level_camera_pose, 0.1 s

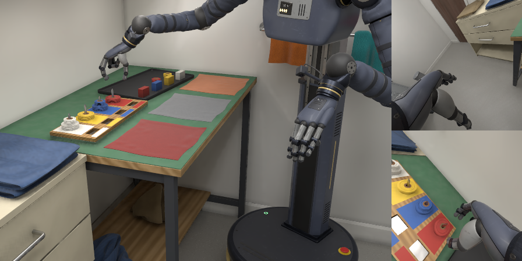R -307 477 1707, -1 100 0, -100 -1 4, 54, tips 15 12 124, 23 81 125, 6 81 125, -10 40 66, -21 39 59. L 280 483 1062, 0 100 0, 71 0 70, 96, tips 15 12 123, 21 -106 124, 4 -106 125, -13 -107 122, -28 -104 102. Base. Camera 596, 0 38 93, 100 0 0
R423619677499600500400499504054t500500500i500500500m500500500r500500500l500500500 L570621515500600500571500570096t500500500i500500500m500500500r500500500l500500500 B500500500

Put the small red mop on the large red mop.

R428620688500600500401500511054
